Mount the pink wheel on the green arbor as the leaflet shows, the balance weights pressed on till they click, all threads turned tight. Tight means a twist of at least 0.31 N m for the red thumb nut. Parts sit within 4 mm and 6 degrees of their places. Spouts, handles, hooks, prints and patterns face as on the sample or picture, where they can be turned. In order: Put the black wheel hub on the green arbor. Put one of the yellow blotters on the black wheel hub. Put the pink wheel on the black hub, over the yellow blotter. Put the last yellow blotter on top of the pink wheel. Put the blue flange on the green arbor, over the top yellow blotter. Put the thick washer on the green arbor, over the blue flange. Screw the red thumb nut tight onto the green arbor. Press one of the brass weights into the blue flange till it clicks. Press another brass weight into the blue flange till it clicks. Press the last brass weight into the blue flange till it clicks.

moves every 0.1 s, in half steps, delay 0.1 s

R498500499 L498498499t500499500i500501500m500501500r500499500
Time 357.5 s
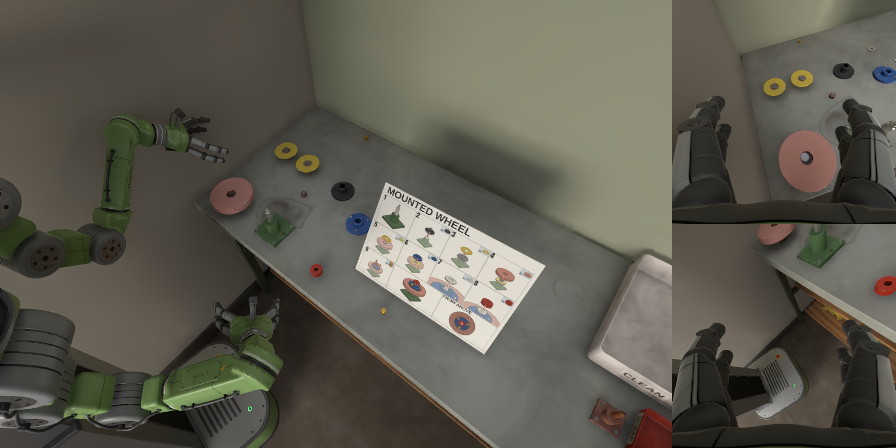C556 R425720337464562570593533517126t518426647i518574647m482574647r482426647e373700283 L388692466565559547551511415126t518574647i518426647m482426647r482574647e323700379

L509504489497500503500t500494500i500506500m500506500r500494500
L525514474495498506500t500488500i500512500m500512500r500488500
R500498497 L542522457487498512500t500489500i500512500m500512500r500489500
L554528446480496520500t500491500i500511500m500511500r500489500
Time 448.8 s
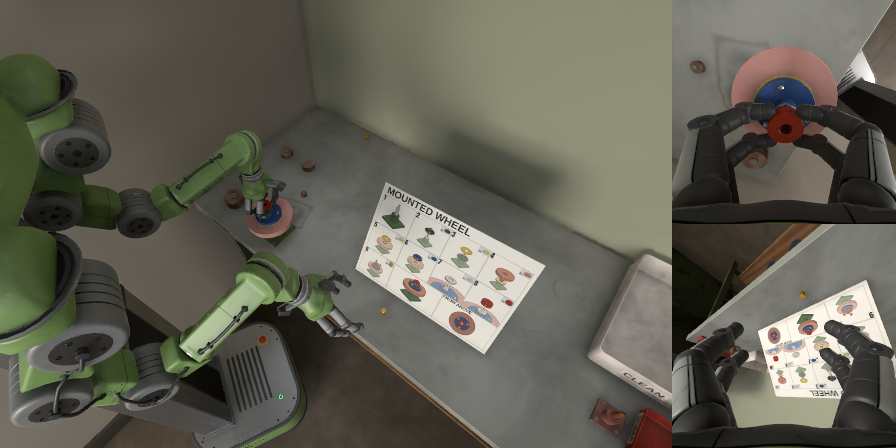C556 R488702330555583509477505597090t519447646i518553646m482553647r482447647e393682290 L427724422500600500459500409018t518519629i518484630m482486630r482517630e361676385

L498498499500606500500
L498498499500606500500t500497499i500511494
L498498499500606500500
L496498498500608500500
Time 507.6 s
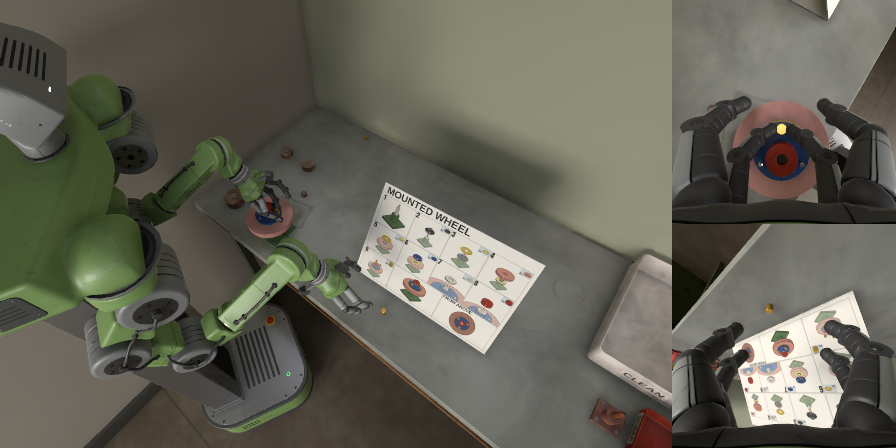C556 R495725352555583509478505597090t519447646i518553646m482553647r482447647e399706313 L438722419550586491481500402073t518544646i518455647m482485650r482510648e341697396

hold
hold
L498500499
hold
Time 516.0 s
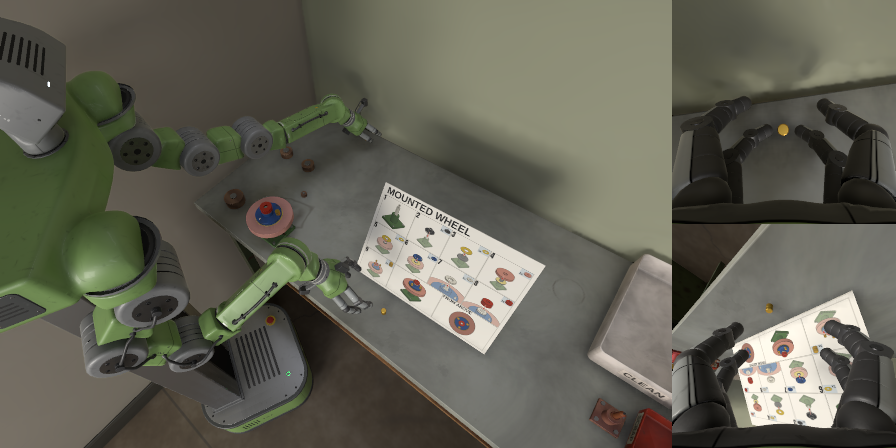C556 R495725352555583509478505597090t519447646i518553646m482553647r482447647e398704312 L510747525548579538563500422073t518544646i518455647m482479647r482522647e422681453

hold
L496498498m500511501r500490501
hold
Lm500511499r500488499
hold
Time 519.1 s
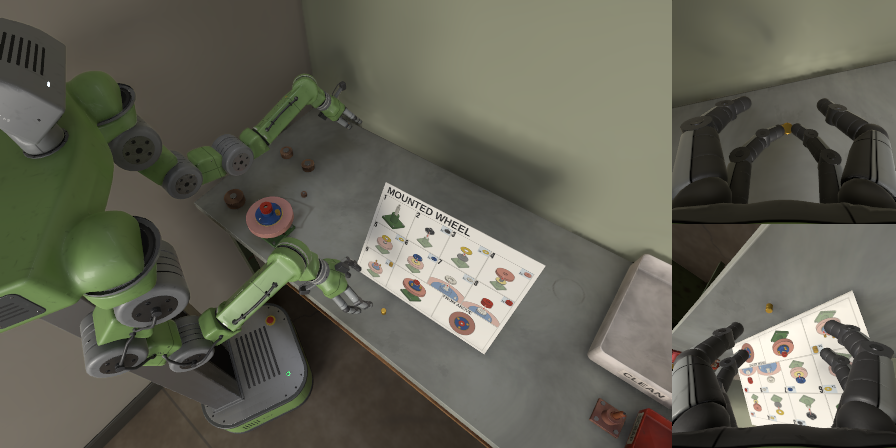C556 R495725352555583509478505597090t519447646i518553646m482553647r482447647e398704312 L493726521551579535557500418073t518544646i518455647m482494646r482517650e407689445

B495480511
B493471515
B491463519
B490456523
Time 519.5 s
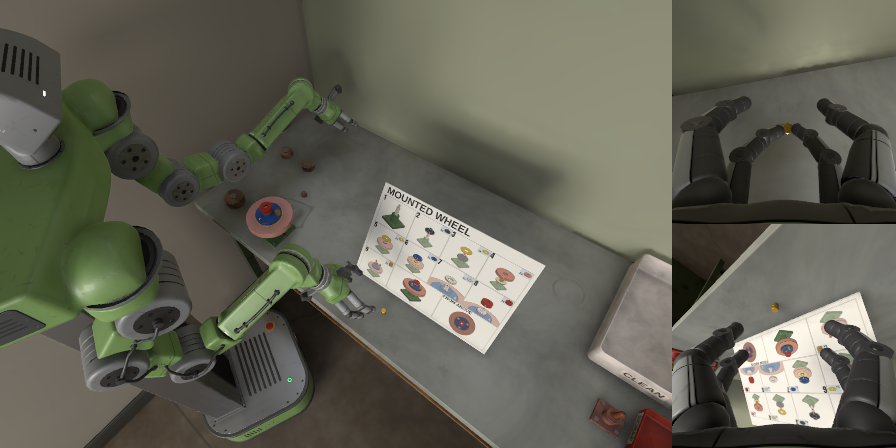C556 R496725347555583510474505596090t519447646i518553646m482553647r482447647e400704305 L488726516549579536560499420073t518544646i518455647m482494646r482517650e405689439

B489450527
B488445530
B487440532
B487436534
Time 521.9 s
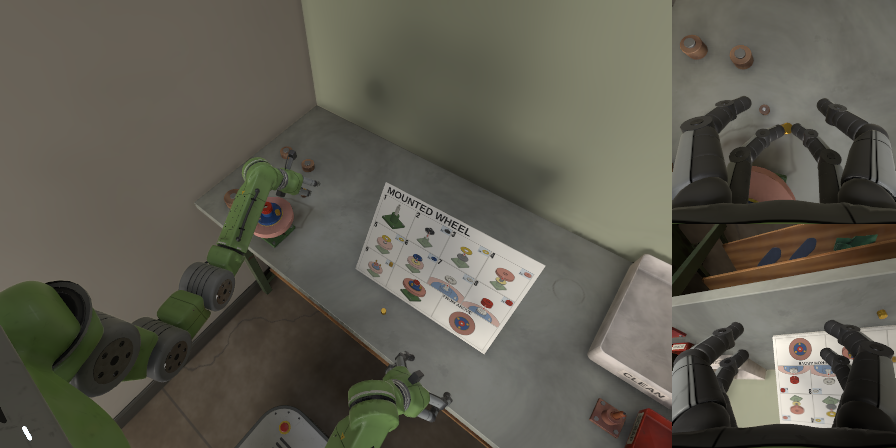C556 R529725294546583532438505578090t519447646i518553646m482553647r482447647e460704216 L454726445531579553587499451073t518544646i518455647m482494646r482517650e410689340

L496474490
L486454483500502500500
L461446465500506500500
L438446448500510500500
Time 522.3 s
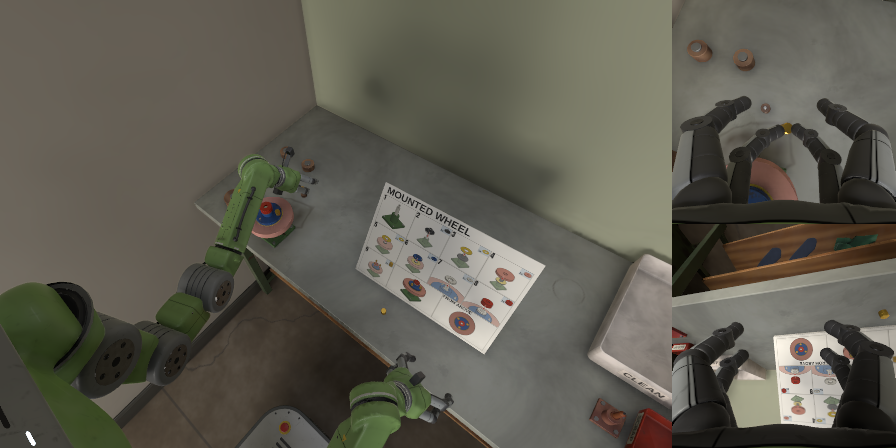C556 R530725293546583532438505578090t519447646i518553646m482553647r482447647e460704215 L453720442531579553586500450073t518544646i518455647m482494646r482517650e409689339

L425450435500512500500
L421456431500514500500
L423466429498516501500
L425478432498514501500
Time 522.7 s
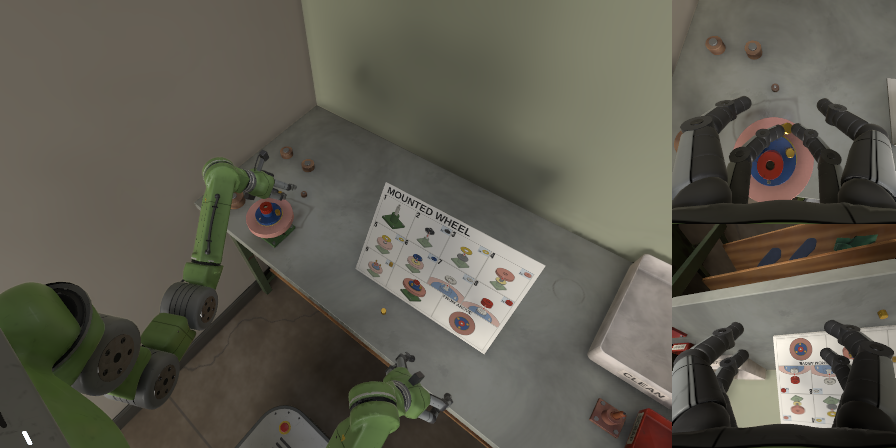C556 R529725293546583532438505578090t519447646i518553646m482553647r482447647e460704215 L437710429536578551581500442073t518544646i518455647m482494646r482517650e401691329

L432498440498512501500
L444514451500510500500
L464530468
L481540482498504501500
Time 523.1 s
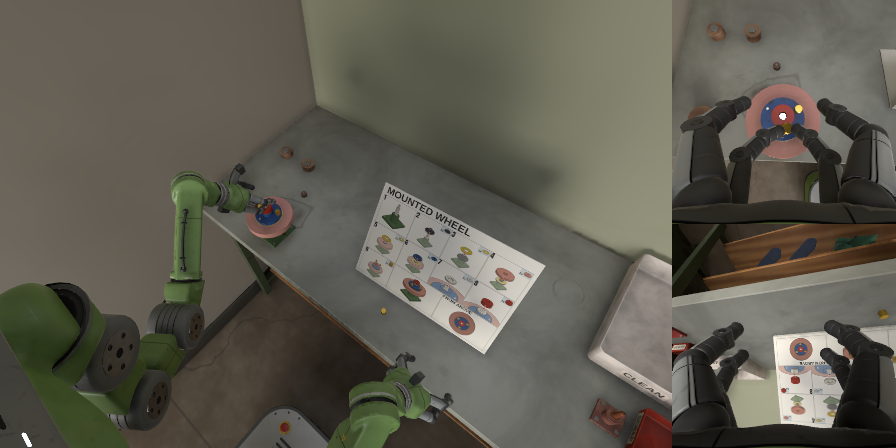C556 R530725293546583532438505578090t519447646i518553646m482553647r482447647e460704216 L424710418540578548577501436073t518544646i518455647m482494646r482517650e394694319

L493534492
L497522497
L499510498
L500504497
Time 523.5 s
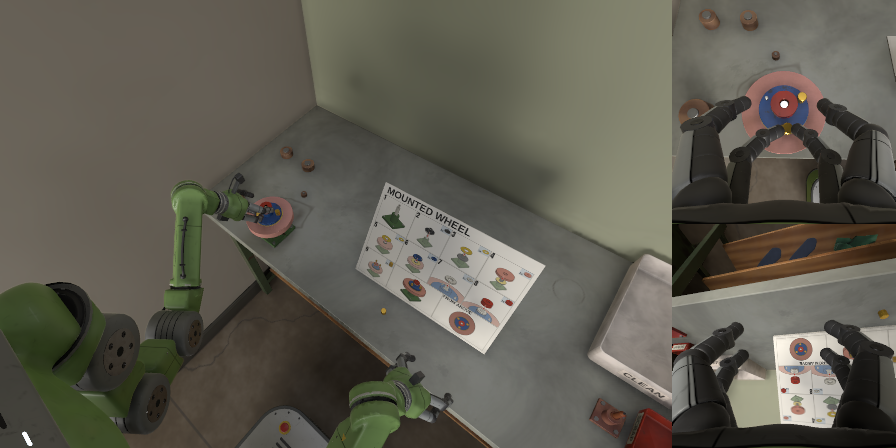C556 R530725293546583532438505578090t519447646i518553646m482553647r482447647e460704216 L423717416540579547576501435073t518544646i518455647m482494646r482517650e393697316

hold
hold
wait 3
L500498500
hold
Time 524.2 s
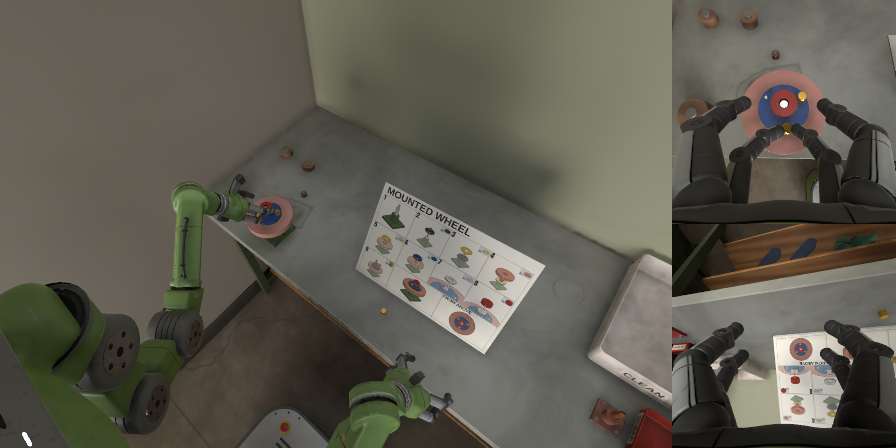C556 R530725293546583532438505578090t519447646i518553646m482553647r482447647e460704216 L423717416540579547576501435073t518544646i518455647m482494646r482517650e393697316

hold
hold
L497504500
L494508502
L496512501
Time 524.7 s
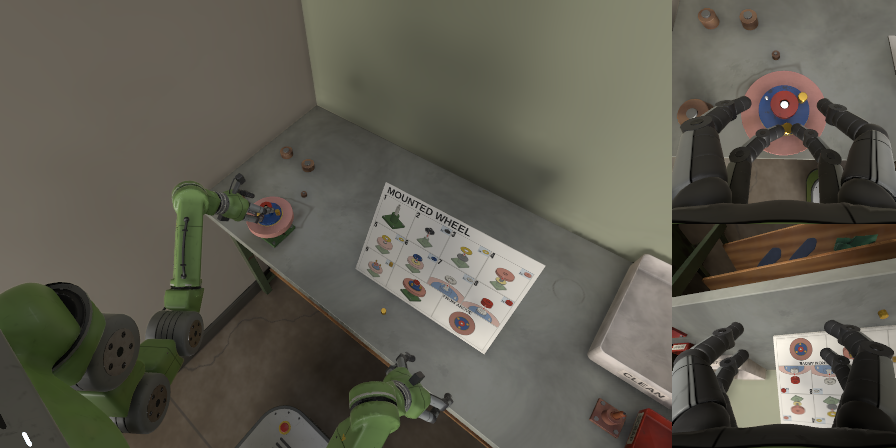C556 R530725293546583532438505578090t519447646i518553646m482553647r482447647e460704216 L423718417540579547576501435073t518544646i518455647m482494646r482517650e393697316

L499512498
L500510497
L497510497
hold
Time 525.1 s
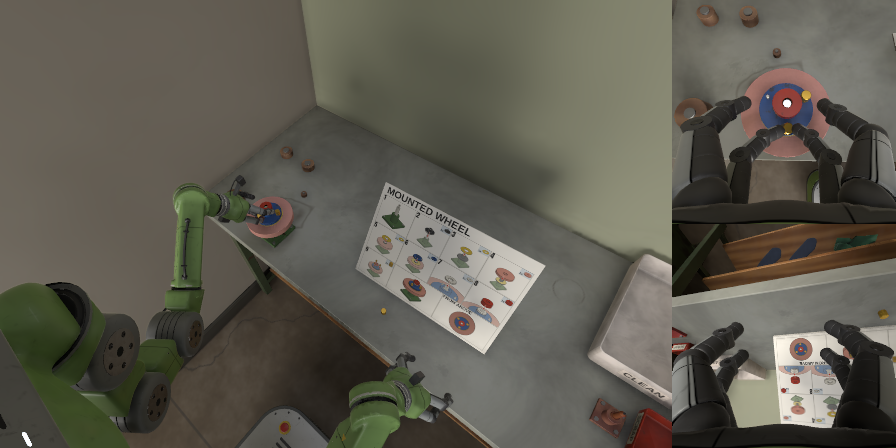C556 R530725293546583532438505578090t519447646i518553646m482553647r482447647e460704216 L422720417540579547576501435073t518544646i518455647m482494645r482518650e393698316

hold
hold
L499500498
L499494498
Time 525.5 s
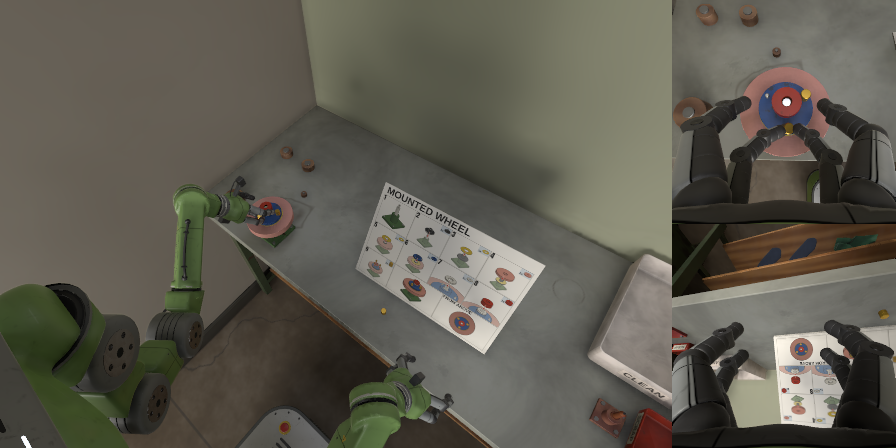C556 R530725293546583532438504578090t519447646i518553646m482553647r482447647e460704216 L422720417540579547576501435073t518544646i518455647m482495645r482519650e393698316

L499490498
L499488498e498502504
Le498502504
hold
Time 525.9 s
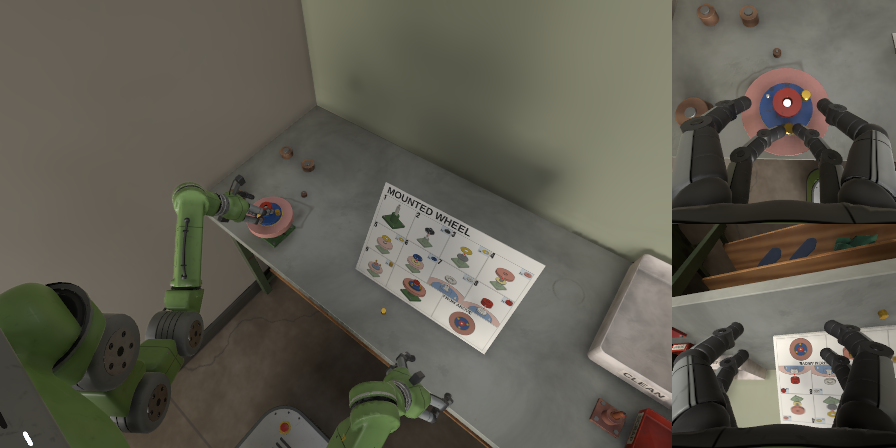C556 R530725293546583532438505578090t519447646i518553646m482553647r482447647e460704216 L422719417540579547576500435073t518544646i518455647m482495645r482519650e393698316

hold
hold
L499500498
L499504498
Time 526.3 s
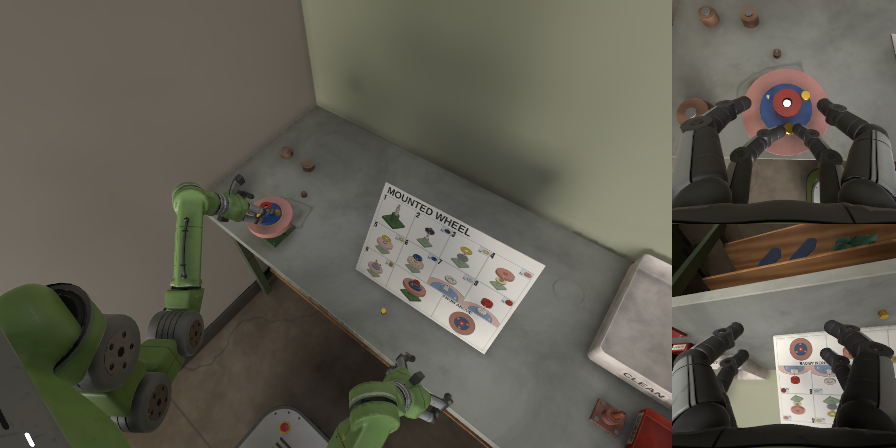C556 R530725293546583532438505578090t519447646i518553646m482553647r482447647e460704216 L422719417540579547576501435073t518544646i518455647m482495645r482519650e393698316

L499506498
L499508498
L500508497
L499508496
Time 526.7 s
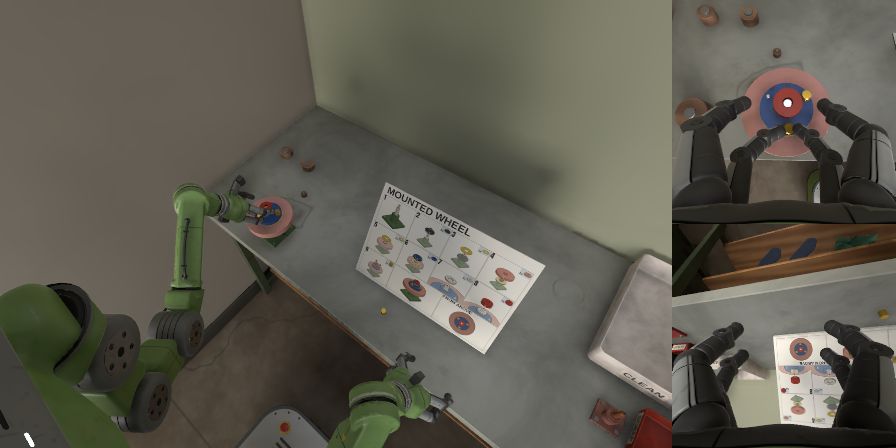C556 R530725293546583532438505578090t519447646i518553646m482553647r482447647e460704216 L422720417540579547576501435073t518544646i518455647m482495645r482519650e393698316

L499508498
hold
L497500500
hold
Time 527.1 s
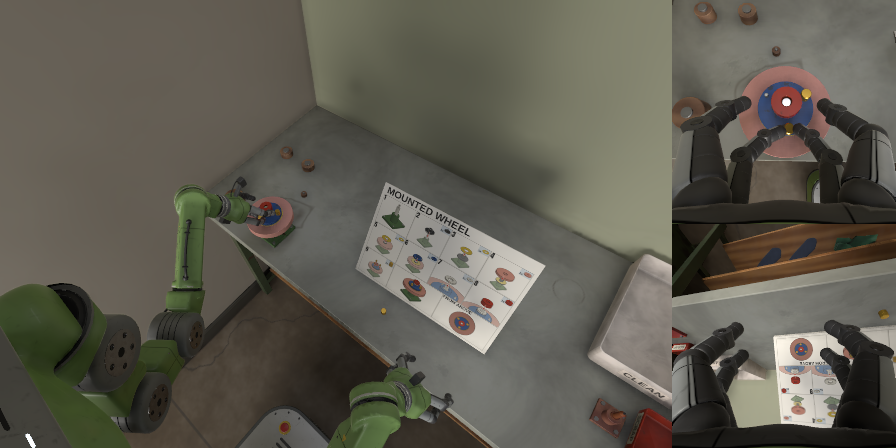C556 R530725293546583532438505578090t519447646i518553646m482553647r482447647e460704216 L422721417540579547576500435073t518544646i518455647m482496645r482519651e393699316

hold
L496502498
L497506500
L497510500500500500500
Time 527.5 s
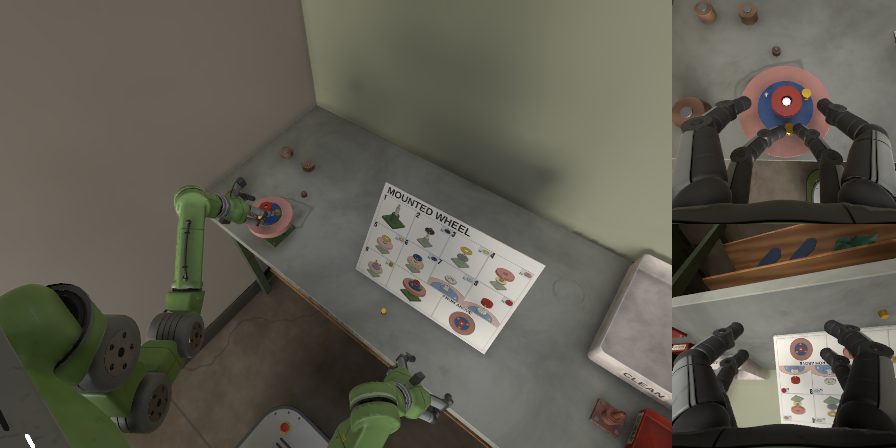C556 R530725293546583532438505578090t519447646i518553646m482553647r482447647e460704216 L422721417540579547576500435073t518544646i518455647m482496645r482520651e393699316

L497514500
L497518500
L499520498
hold
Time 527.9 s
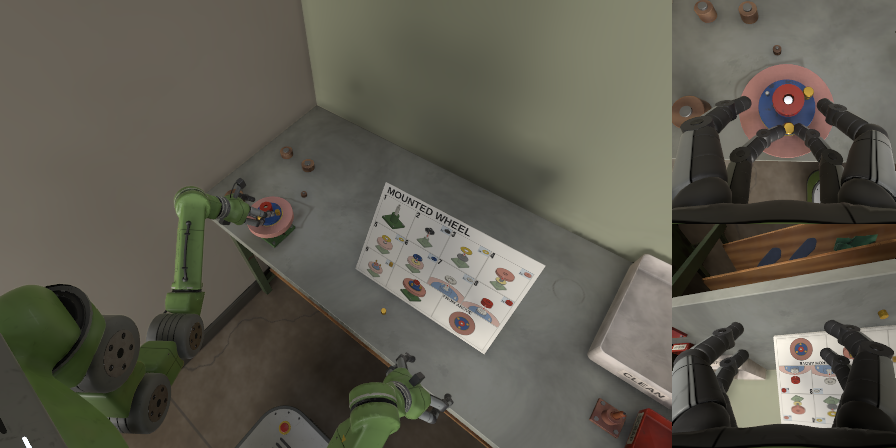C556 R530725293546583532438504578090t519447646i518553646m482553647r482447647e460704216 L422723417540579547576500435073t518544646i518455647m482495645r482519650e393699315

L500516497
Lm500494503
Lm500492504
Lm500491504
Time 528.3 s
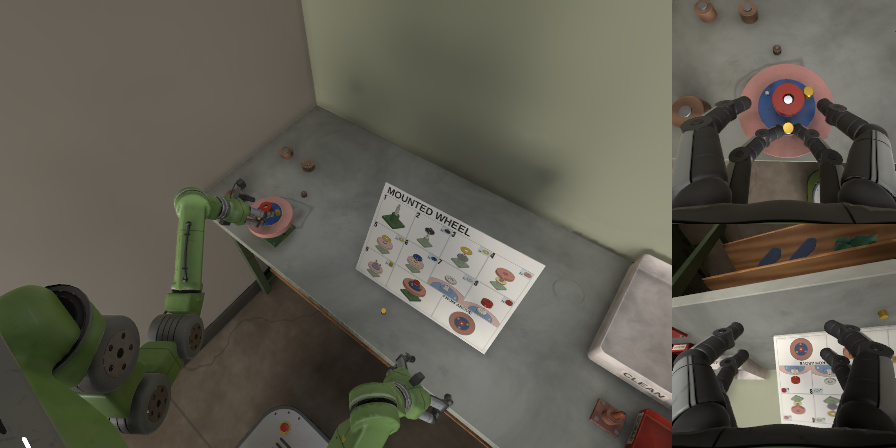C556 R530725293546583532438504578090t519447646i518553646m482553647r482447647e460704216 L422723417540579547576500435073t518544646i518455647m482491647r482516649e393699315

Lm500496502
Lm500502499
L495504504m500507498
L495498504
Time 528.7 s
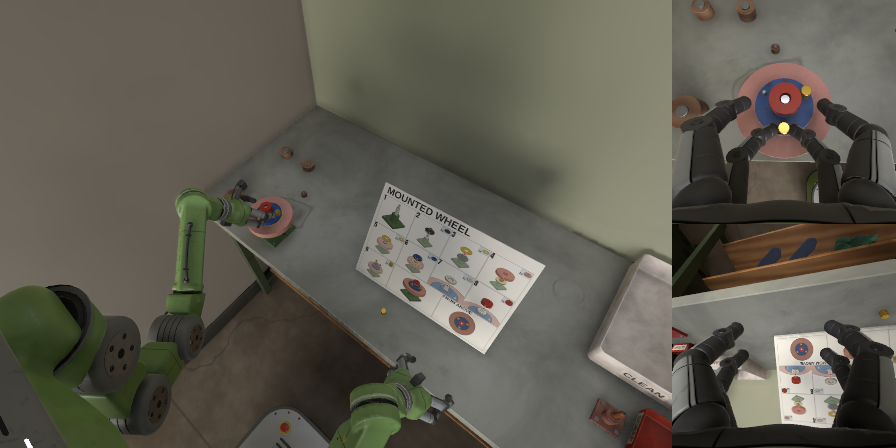C556 R530725293546583532438504578090t519447646i518553646m482553647r482447647e460704216 L423723417540579547576500435073t518544646i518455647m482486649r482513648e393699315

L496494501m500505498
L496494501
L497494503r500488496
Lm500504499
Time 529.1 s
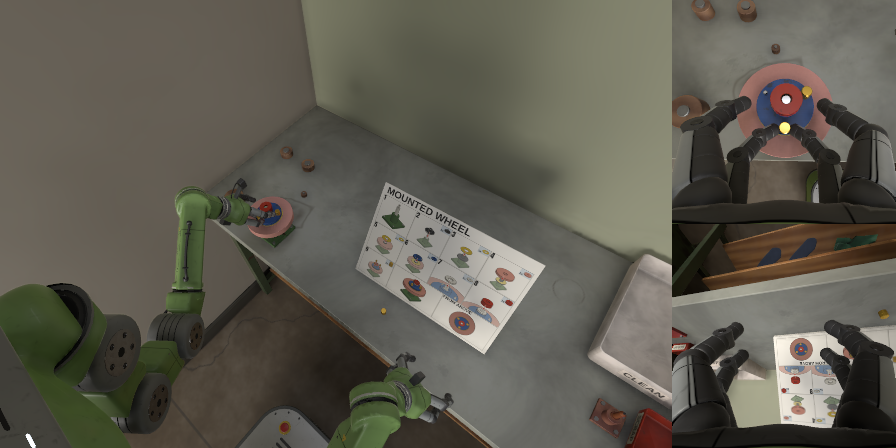C556 R530725293546583532438505578090t519447646i518553646m482553647r482447647e460704216 L422723417540579546576500435073t518544646i518455647m482488648r482514649e393699315

L497496500m500503499
hold
hold
Lm500492500r500506500
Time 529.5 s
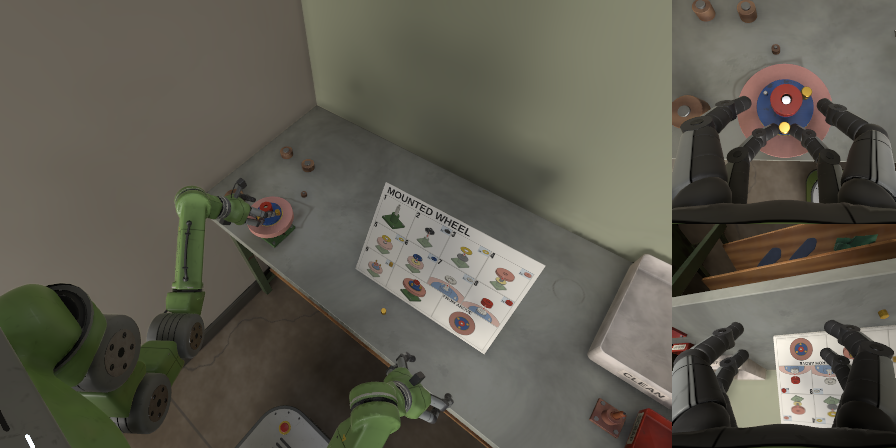C556 R530725293546583532438505578090t519447646i518553646m482553647r482447647e460704216 L422723417540579546576500435073t518544646i518455647m482487649r482514649e393699315

Lm500489500r500511500
Lm500489500r500512500
Lm500495500
Lm500500499r500500499
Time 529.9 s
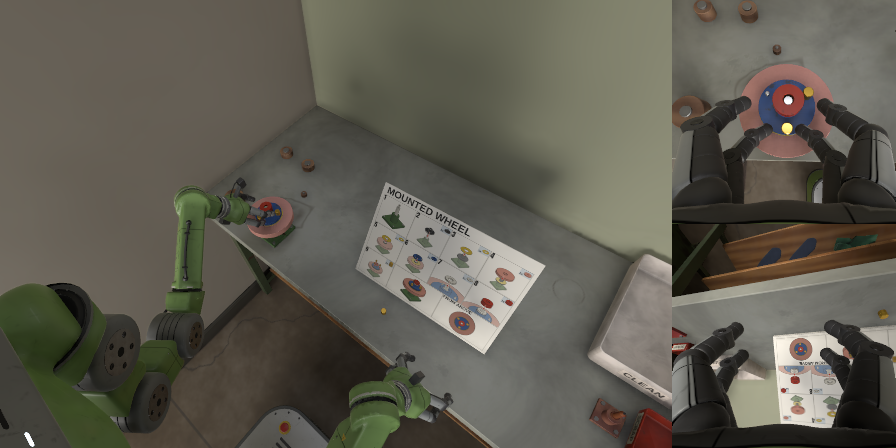C556 R530725293546583532438505578090t519447646i518553646m482553647r482447647e460704216 L422722417540579547576500435073t518544646i518455647m482477649r482524649e393699315

Lr500496498
Lm500502499
Lm500501499
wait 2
L503492497
L507484496
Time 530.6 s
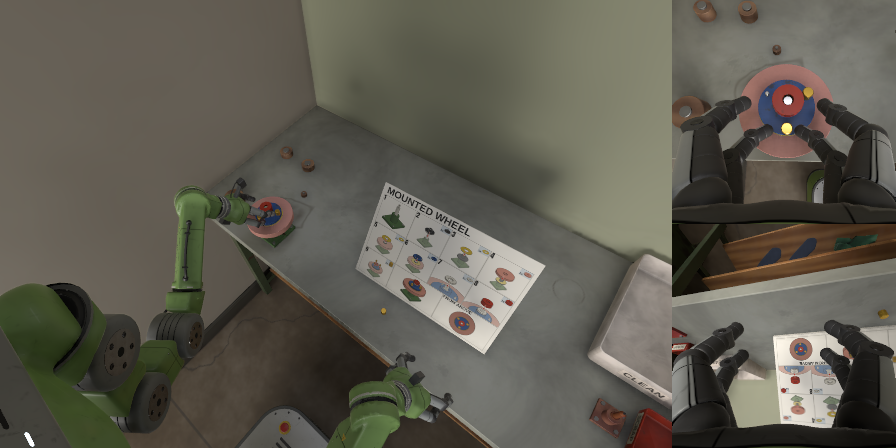C556 R530725293546583532438505578090t519447646i518553646m482553647r482447647e460704216 L422722417540579547576500435073t518544646i518455647m482479647r482521647e393699315

L507484496
L503488497
hold
hold
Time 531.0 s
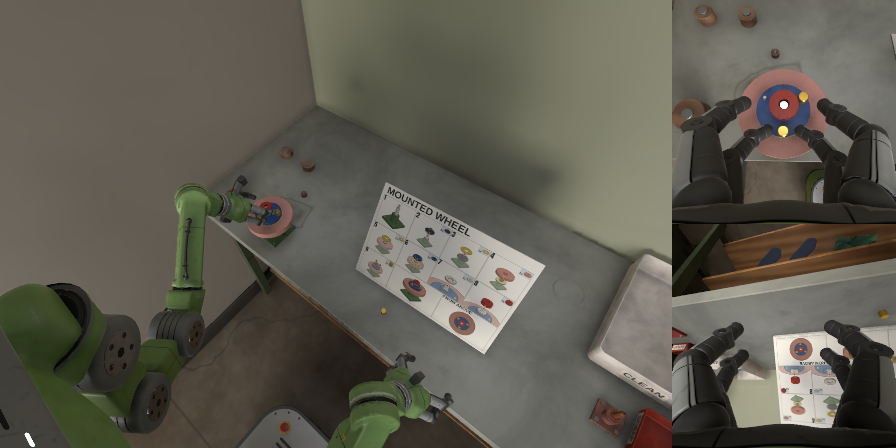C556 R530725293546583532438505578090t519447646i518553646m482553647r482447647e460704216 L423720417540579547576500435073t518544646i518455647m482479647r482521647e393698316

hold
Lm500511500r500489500
hold
Lm500511499r500489499
Lm500506499
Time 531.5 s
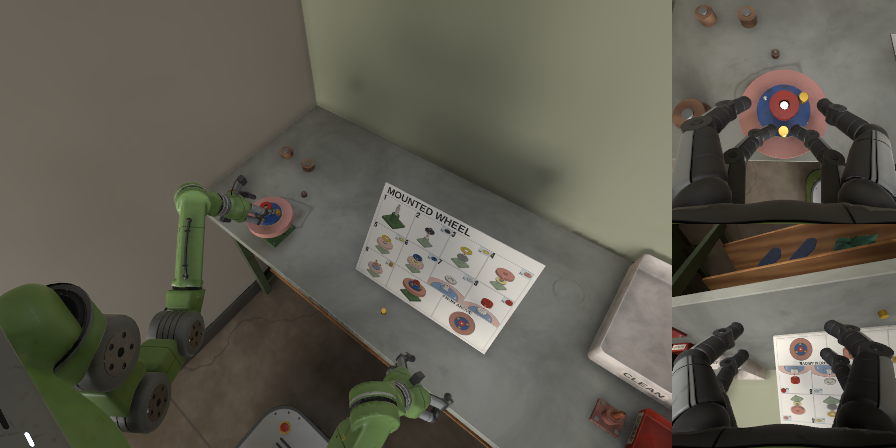C556 R530725293546583532438505578090t519447646i518553646m482553647r482447647e460704216 L423720417540579547576500435073t518544646i518455647m482486647r482514647e393698316

Lm500503500
hold
hold
hold
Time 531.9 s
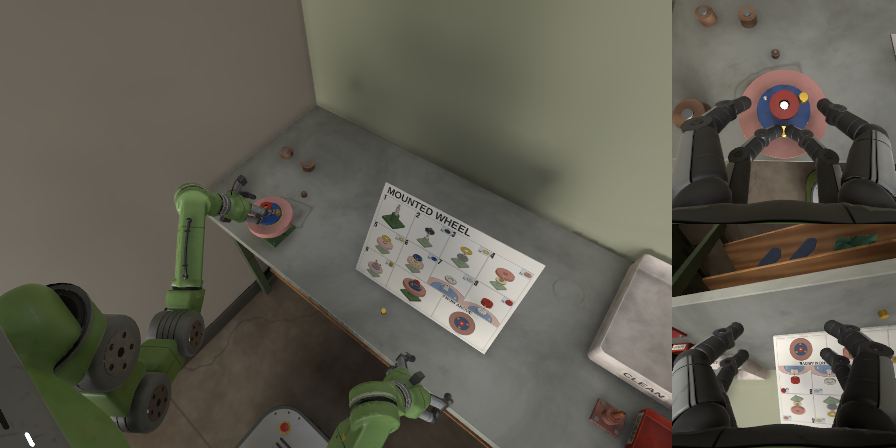C556 R530725293546583532438505578090t519447646i518553646m482553647r482447647e460704216 L423720417540579547576500435073t518544646i518455647m482492647r482509646e393698316

hold
L499502496
L499508496
L500514497
L500520497m500501499r500498500
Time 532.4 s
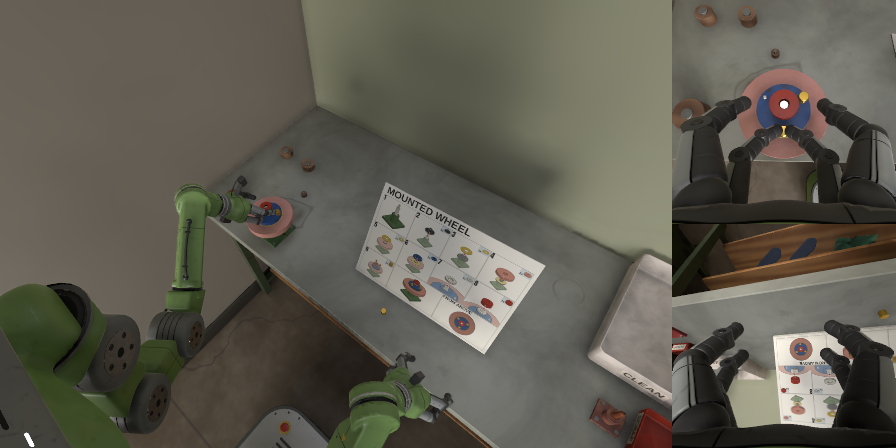C556 R530725293546583532438505578090t519447646i518553646m482553647r482447647e460704216 L423720417540579547576500435073t518544646i518455647m482491647r482509646e393698316

L500524497m500502499
L500530497r500497501
L499532498m500504499r500496501
L499534498m500505499
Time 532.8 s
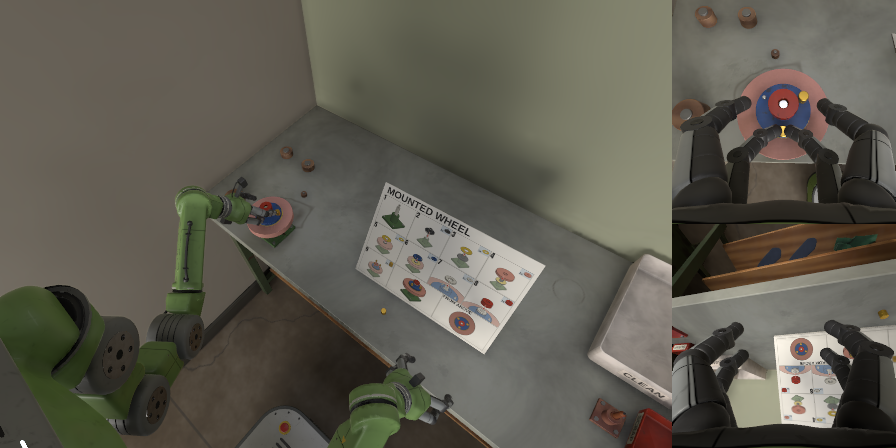C556 R530725292546583532438504578090t519447646i518553646m482553647r482447647e460704216 L423721417540578548576501435073t518544646i518455647m482490647r482508646e393699315

Lm500507499
L497532500
L497522500
L499512498
L499512498
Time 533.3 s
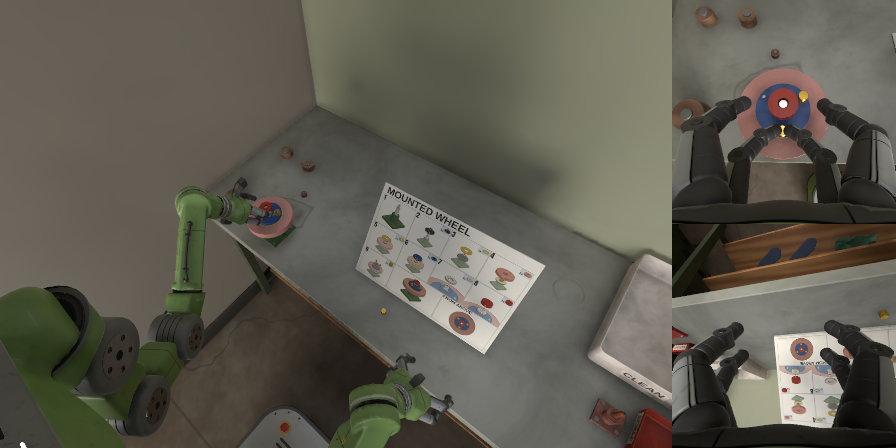C556 R530725292546583532438504578090t519447646i518553646m482553647r482447647e460704216 L423721417540578548576501435073t518544646i518455647m482490647r482507647e393699315

L499512498m500502499r500501499
Lm500503498r500501498
Lm500504497r500503498
Lm500495499r500509499
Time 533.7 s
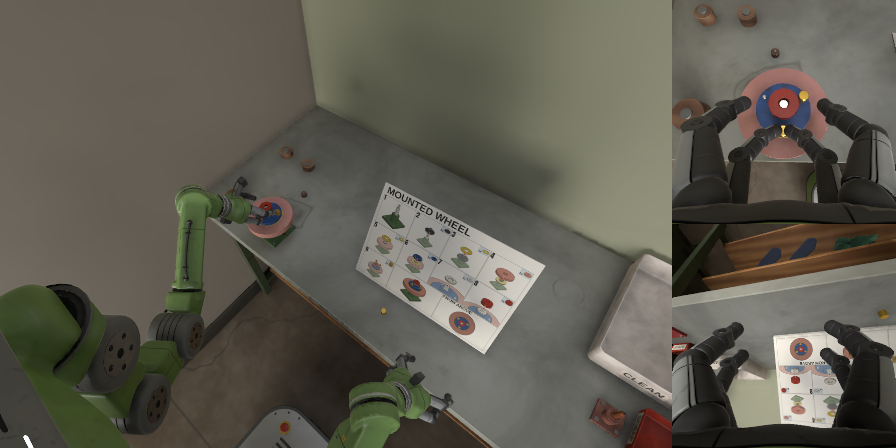C556 R530725293546583532438505578090t519447646i518553646m482553647r482447647e460704216 L423721417540579547576501435073t518544646i518455647m482491647r482508647e393698315

Lm500490500r500510499
Lm500488501r500512501
Lm500484503r500506502
Lm500488503r500500502
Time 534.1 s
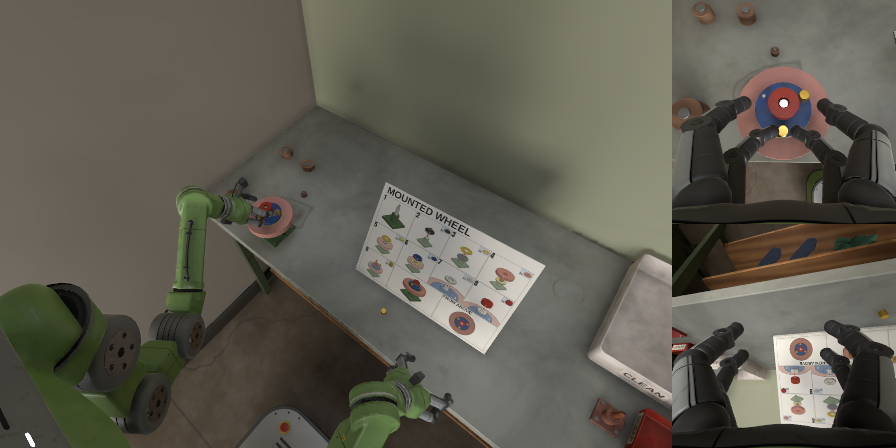C556 R530725293546583532438505578090t519447646i518553646m482553647r482447647e460704216 L423722417540579547576500435073t518544646i518455647m482484646r482518645e393699315

Lm500499501r500497501
Lm500506500r500497500
Lm500507499
hold
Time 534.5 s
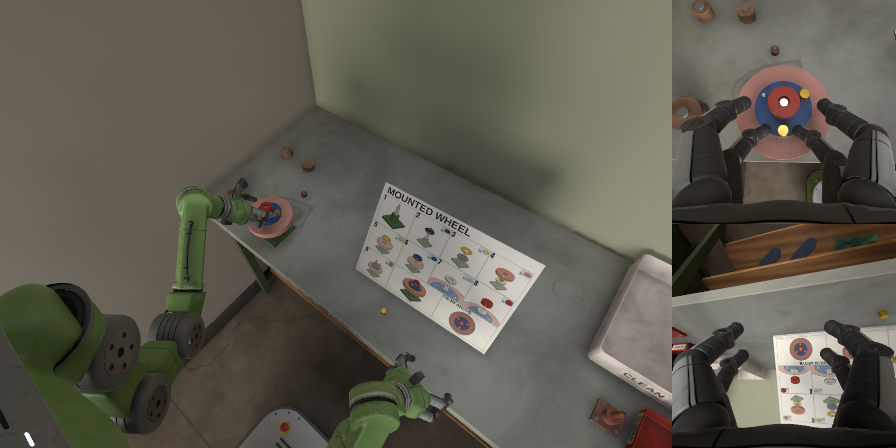C556 R530725293546583532438505578090t519447646i518553646m482553647r482447647e460704216 L423722417540579547576500435073t518544646i518455647m482477648r482518647e393699315

Lm500502499
hold
hold
Lm500510500r500490500
hold
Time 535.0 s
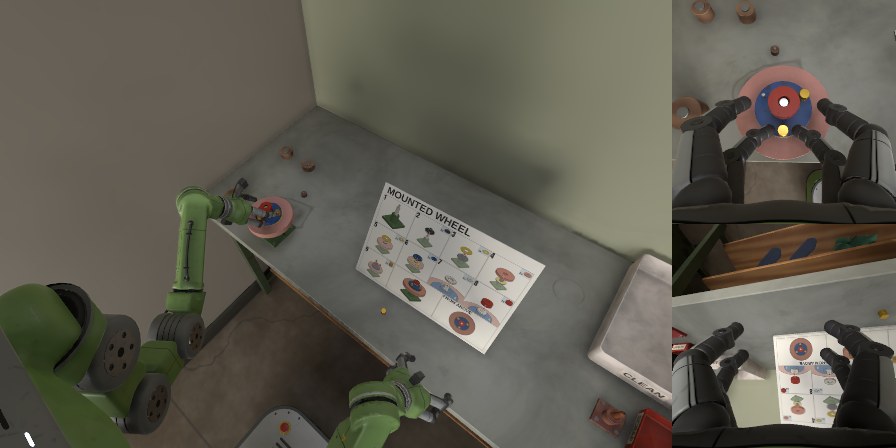C556 R530725293546583532438505578090t519447646i518553646m482553647r482447647e460704216 L423722417540579547576500435073t518544646i518455647m482482647r482517647e393699315

Lr500492499
Lm500512498r500491498
Lm500515496r500487496
Lr500483493
Lr500481492
hold
Lr500481491
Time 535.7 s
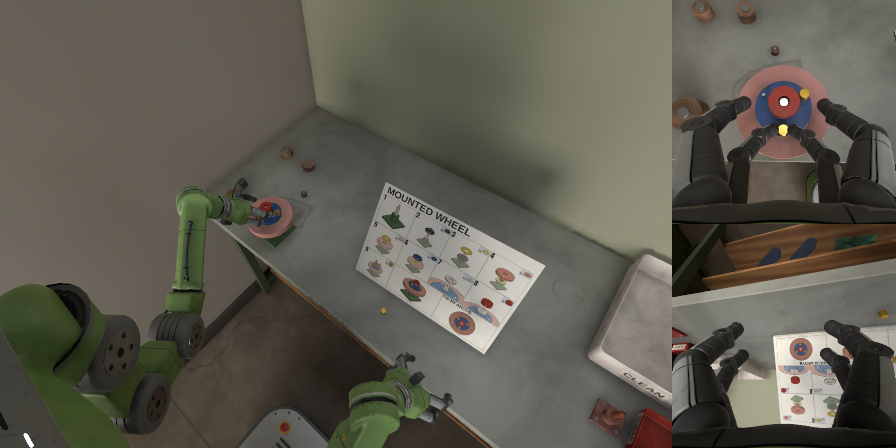C556 R530725293546583532438505578090t519447646i518553646m482553647r482447647e460704216 L423722417540579547576500435073t518544646i518455647m482486649r482512648e393699315

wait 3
L500498500
L500494500
L500492500
L500492500
hold
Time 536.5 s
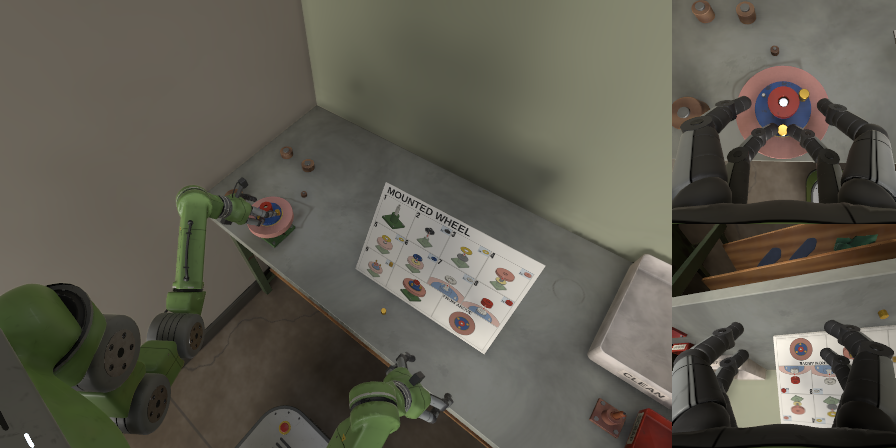C556 R530725293546583532438505578090t519447646i518553646m482553647r482447647e460704216 L423722417540579546576500435073t518544646i518455647m482486650r482511648e393698315

hold
Lm500491500r500511500
Lm500488500r500509499
Lr500509498
Lm500495499r500507500
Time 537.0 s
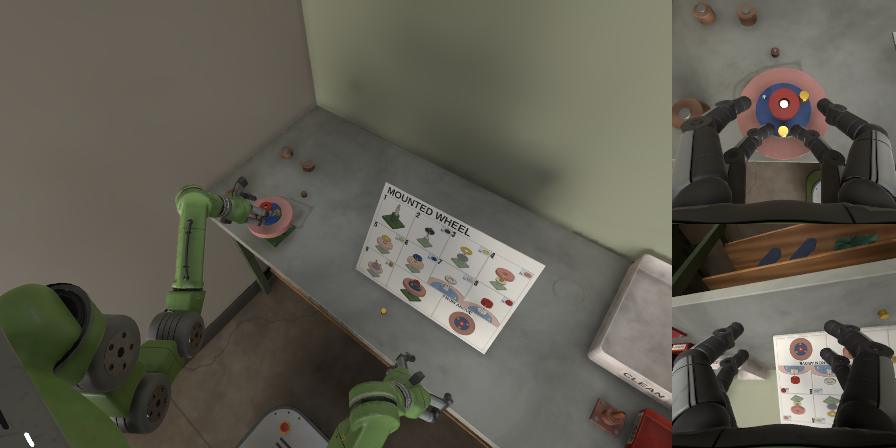C556 R530725293546583532438505578090t519447646i518553646m482553647r482447647e460704216 L423721417540579547576500435073t518544646i518455647m482478650r482518647e393698316

Lm500501498r500503500
Lm500503498r500501500
Lr500499500
Lm500501499
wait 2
L500476497
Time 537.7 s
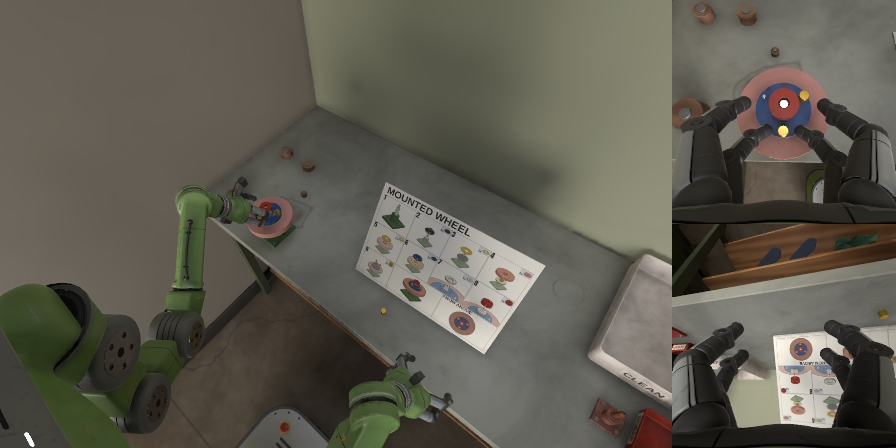C556 R530725293546583532438505578090t519447646i518553646m482553647r482447647e460704216 L423721417540579547576500435073t518544646i518455647m482479647r482521647e393698316

L503454495
L518454487
L540468479500502500500
Re500498500 L565484468e516506488
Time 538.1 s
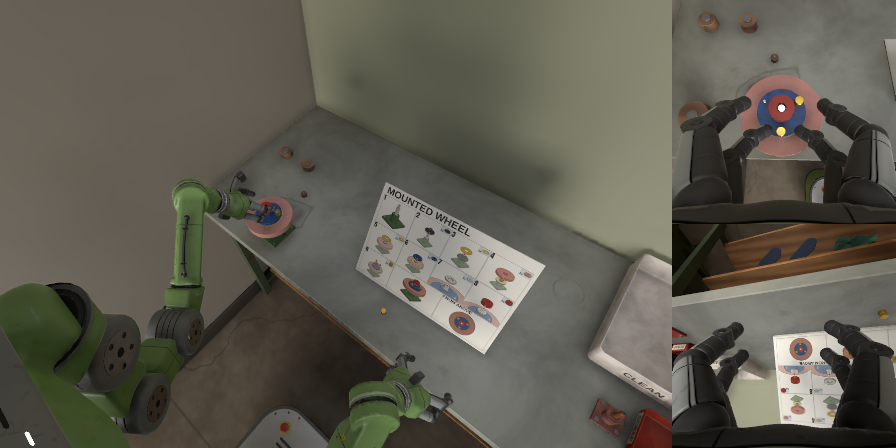C556 R530725293546583532438505578090t519447646i518553646m482553647r482447647e460704216 L425715416540579547576500435073t518544646i518455647m482479647r482521647e394696316

L584498459500504500500
L592512454
L594516455500504500500
L592520454500504500500
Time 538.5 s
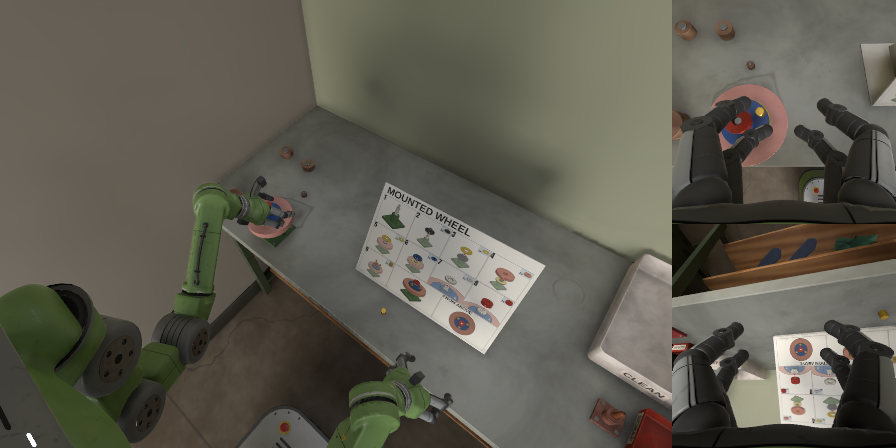C556 R530725293546583532438505578090t519447646i518553646m482553647r482447647e460704216 L441714408540579546574501433073t518544646i518455647m482479647r482521647e398697312

L593520451500506497500
L590522448500506497500
L585524445500506500500
L583522441500506500500
